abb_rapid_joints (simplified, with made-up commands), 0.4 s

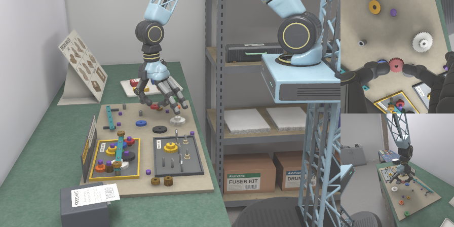R joints 23 35 33 123 -33 33 -121, 587 48 83, -3 1 -100, -91 42 3, 25, tips 0 -27 158, 30 110 168, 0 21 160, -30 109 168. Torso joints 521. Base. Camera 407 1512 639, 8 -92 -37, -100 -7 -3
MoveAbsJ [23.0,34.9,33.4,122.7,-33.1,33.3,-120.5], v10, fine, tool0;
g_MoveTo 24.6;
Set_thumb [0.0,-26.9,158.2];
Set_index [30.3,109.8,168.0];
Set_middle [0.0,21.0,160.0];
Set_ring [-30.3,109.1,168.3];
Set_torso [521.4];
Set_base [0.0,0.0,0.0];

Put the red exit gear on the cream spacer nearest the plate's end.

MoveAbsJ [15.2,33.0,37.2,128.6,-36.5,31.3,-120.0], v300, fine, tool0;
g_MoveTo 9.7;
Set_thumb [0.0,-24.0,157.0];
Set_index [30.3,109.2,168.1];
Set_middle [0.0,17.3,158.5];
Set_ring [-30.3,110.0,167.9];
Set_base [0.1,0.0,0.0];
